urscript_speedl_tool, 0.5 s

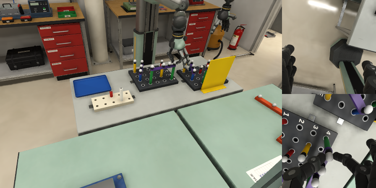R 229 535 937, 6 100 -5, 77 -8 -63, 12, tips 0 -15 144, 23 78 145, 0 14 146, -23 78 144. L 621 487 1347, 0 100 0, -85 0 -52, 126, tips 0 76 145, 23 -74 147, 0 -74 147, -23 -74 147. Base. Camera 1540, 3 65 76, 100 -4 0

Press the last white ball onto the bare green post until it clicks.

speedl(in_tool([-0.001, 0.003, -0.019, 0.00, 0.00, 0.00]), a=5) # right
rq_move(255) # right
set_thumb([0.000, 0.024, -0.017]) # right
set_index([0.000, 0.000, 0.000]) # right
set_middle([0.000, -0.033, -0.032]) # right
set_ring([0.000, -0.002, 0.002]) # right
speedl(in_tool([0.002, 0.000, 0.001, 0.00, 0.00, 0.00]), a=5) # left
rq_move(0) # left
set_thumb([0.000, 0.000, 0.000]) # left
set_index([0.000, 0.000, 0.000]) # left
set_middle([0.000, 0.000, 0.000]) # left
set_ring([0.000, 0.000, 0.000]) # left
set_base([0.000, 0.000, 0.000])
